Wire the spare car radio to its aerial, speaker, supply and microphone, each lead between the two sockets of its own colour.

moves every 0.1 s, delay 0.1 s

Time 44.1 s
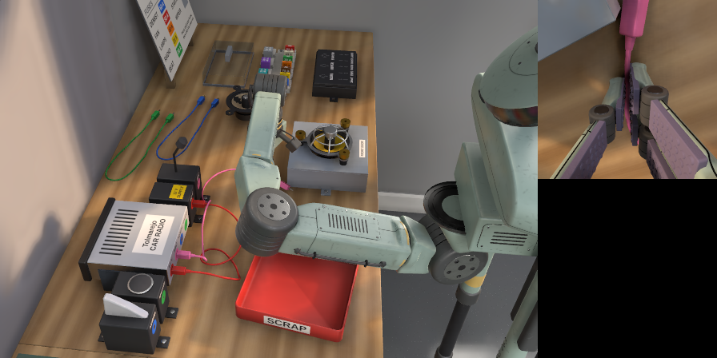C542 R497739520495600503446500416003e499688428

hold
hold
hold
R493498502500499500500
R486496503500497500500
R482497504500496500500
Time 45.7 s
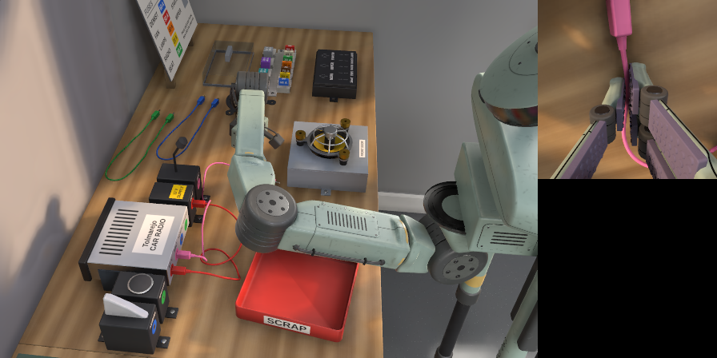C542 R486739522494600503452500412002e498688431

hold
hold
hold
hold
hold
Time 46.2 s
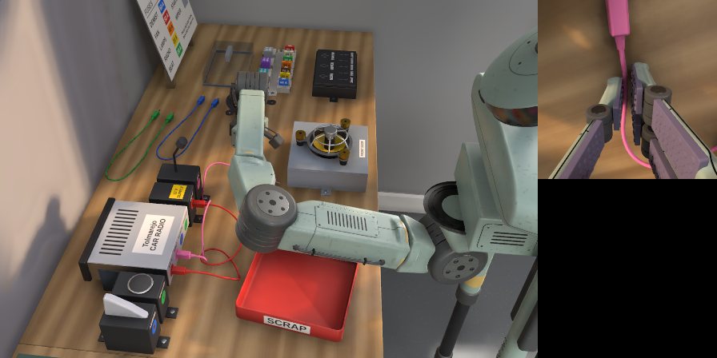C542 R486739522494600503452500412010e498688431

hold
hold
R501497500
R505484498501499500500
R512469495502498499511
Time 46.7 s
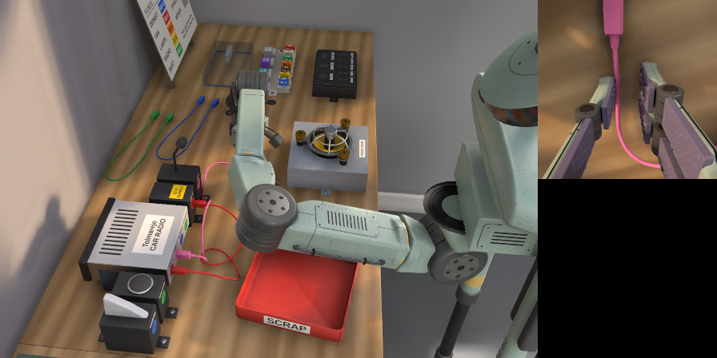C542 R487736522494600504452500412021e499687430

R521465489503497499500
R528470484504496499500
R527479483504495499500
R521488487503496499500
R512495493
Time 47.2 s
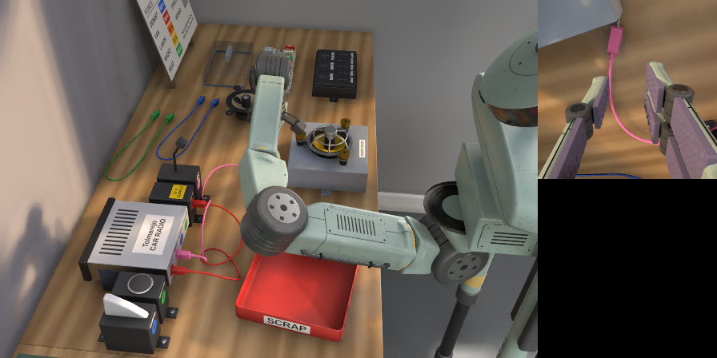C542 R499722515494599510458506409032e502681422

hold
hold
hold
hold
R500507503497504497493
